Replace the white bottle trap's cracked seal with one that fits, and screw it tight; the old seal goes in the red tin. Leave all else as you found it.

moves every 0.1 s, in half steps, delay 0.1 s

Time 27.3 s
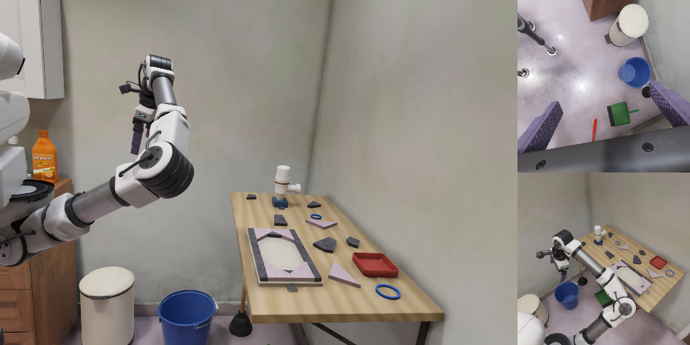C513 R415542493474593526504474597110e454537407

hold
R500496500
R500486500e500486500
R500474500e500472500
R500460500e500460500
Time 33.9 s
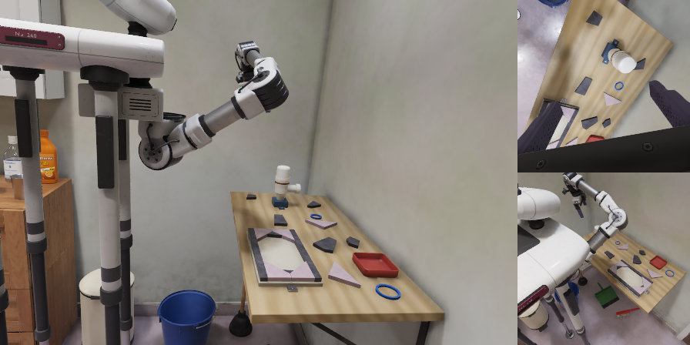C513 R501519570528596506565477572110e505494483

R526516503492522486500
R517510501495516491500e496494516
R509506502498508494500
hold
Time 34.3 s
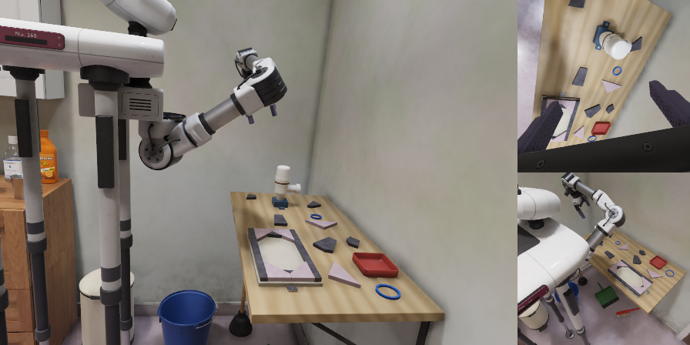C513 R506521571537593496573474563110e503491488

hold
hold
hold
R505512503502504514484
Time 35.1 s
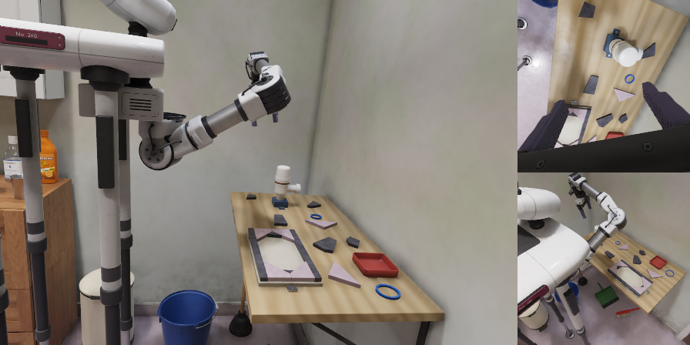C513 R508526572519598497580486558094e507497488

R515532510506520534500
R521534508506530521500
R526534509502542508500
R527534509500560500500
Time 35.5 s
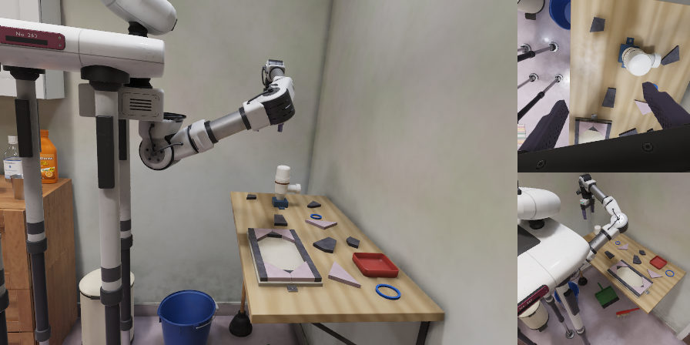C513 R512533574500600500591500542094e511504489

R526534509499574498500
R527536509499580498500
R529536508500582500500
R528534511502584499500e507514504
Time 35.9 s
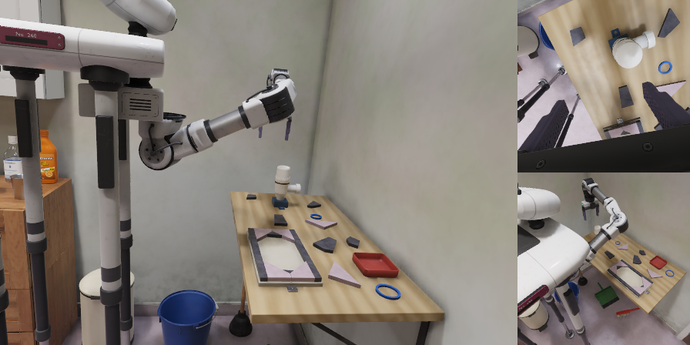C513 R518540576500600499600500492094e511503489

R527534509501584498500e512522505
R526534509499582498500
R526534509500582500500e502504506
R523532508500584500500e508518506
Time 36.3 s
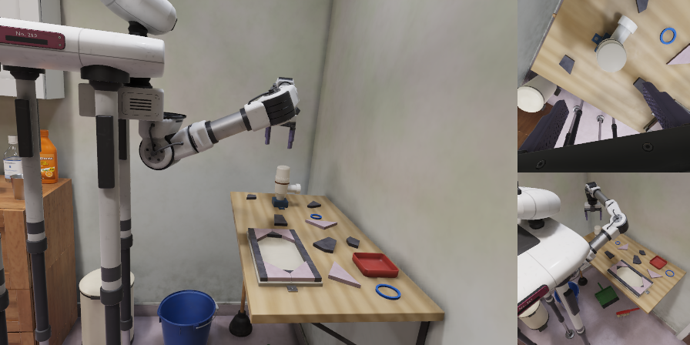C513 R524548578500600500578500437094e512505490

R521534507500584500500e510522505
R518534505499582498500e505510503
R516532506499582498500e501504502
R514528504499584498500e507518502
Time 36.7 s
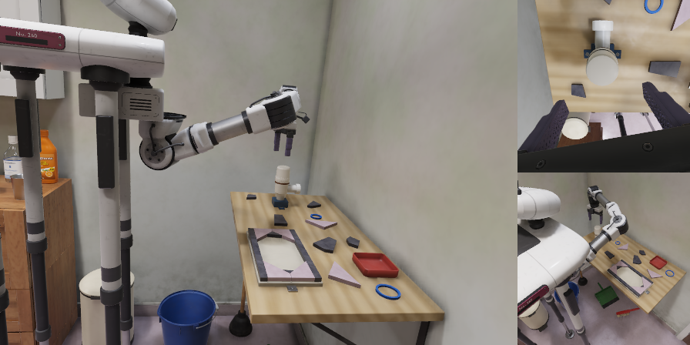C513 R528554579500600500529500404094e513508491

R511526503500584500500e507518502
R509524504500584500500e502504501
R507522502500582500500e500498500
R505518503499582498500e506516500
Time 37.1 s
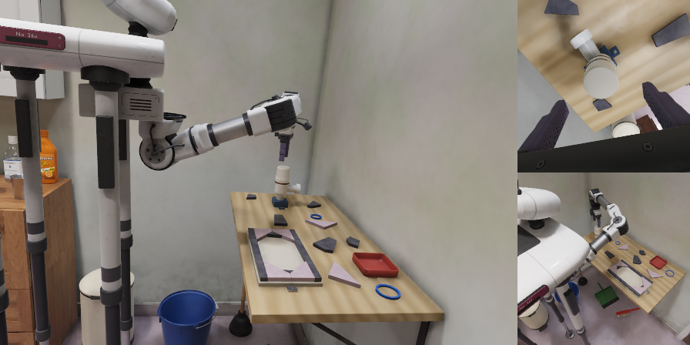C513 R530560580500600500470500405094e514510492

R504516501499580498500e506516500
R504510501500566500500
R502504501500546500500
R500502500500524500500
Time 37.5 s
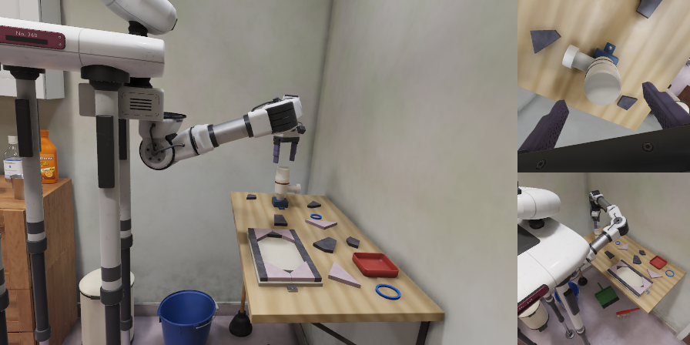C513 R531562580500600500427500432094e515512492

hold
hold
hold
R502524499500500500489
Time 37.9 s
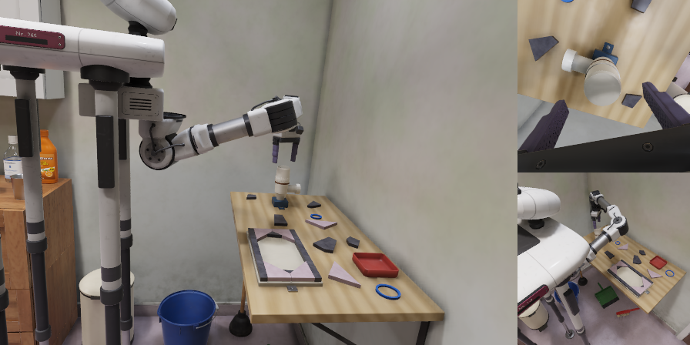C513 R531563580500600500423500437094e515511492

R502546501500502500500
R502552501500512500500
R502540499500526500500
R499534498500534500500
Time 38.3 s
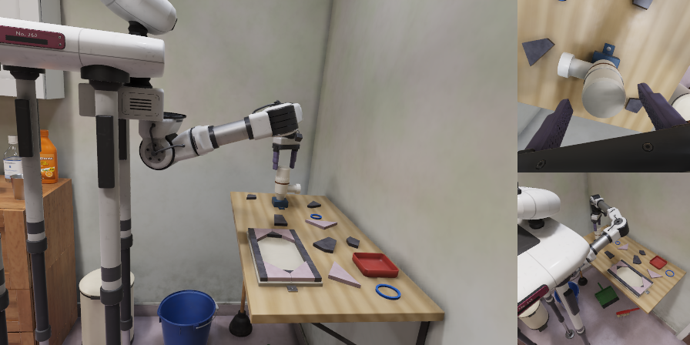C513 R532571580500600500419500441083e516514492

R499532498500536500500
R500534500500534500500
R500534500500534500500
R501528502500530500500
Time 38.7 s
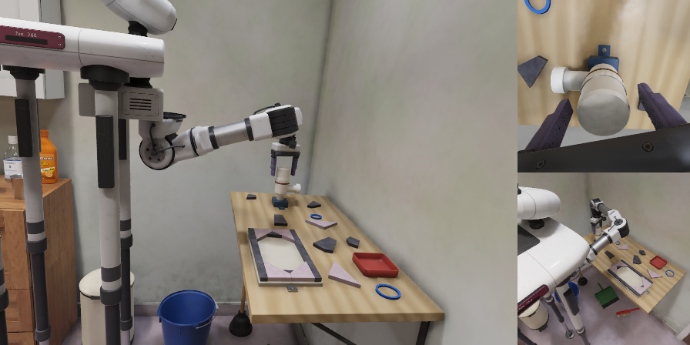C513 R532578580500600500407500463083e516516491

R500520500500522500500
R500512500500512500500
hold
hold
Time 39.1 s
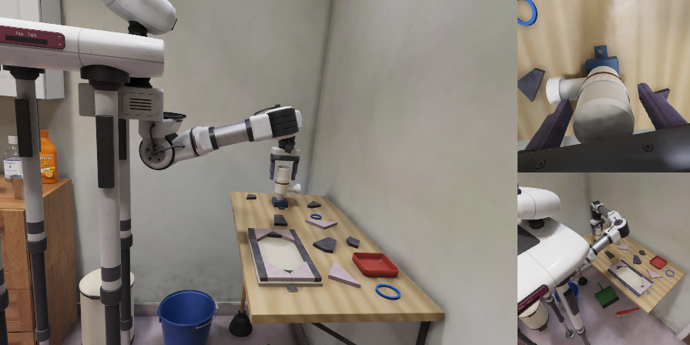C513 R532581580500600500403500477083e516517492

R500500500500500500460
R500500500500500500460
R500500500500500500460
hold
R500500500500500500460
R500500500500500500460
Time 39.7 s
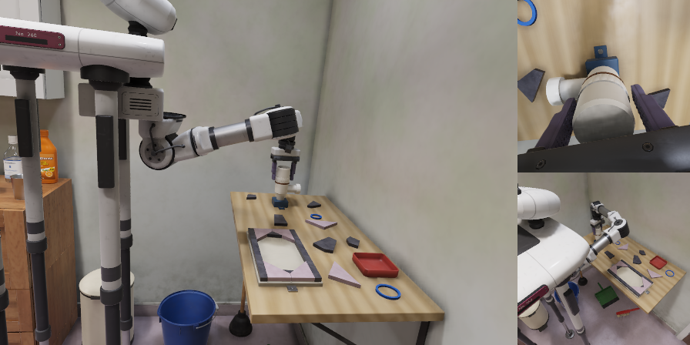C513 R532581580500600500403500477060e516517492

R500500500500500500490
R500500500500500500490
R500500500500500500490
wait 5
R500500500500478500500
R500500500500452500500
R500500500500418500500
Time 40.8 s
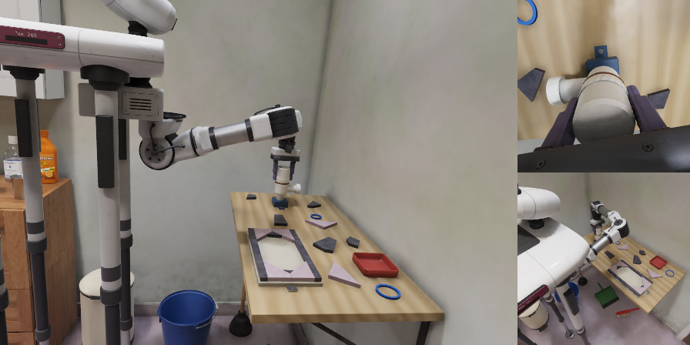C513 R532581580500600500403500476058e516517492

R500498500500394500500
R500498500501384502500
R500498500501382502500
R500498500501382502500e507530496
